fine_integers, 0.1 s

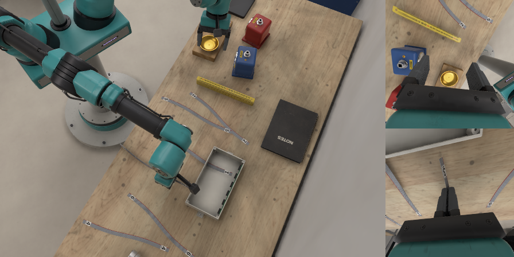R 837 -55 44, -1 0 -100, 41 -91 0, 1. L 580 338 172, 24 -30 -92, -77 -64 1, 80. Camera 1109 -176 1144, -30 24 -92, 63 78 0
83718,-5490,4405,30681,6655,-126,142,57980,33810,17213,26458,-12441,5237,8000

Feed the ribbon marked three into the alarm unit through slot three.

83983,-5657,2405,30673,6679,-73,438,57989,33832,17195,26453,-12438,5237,8000
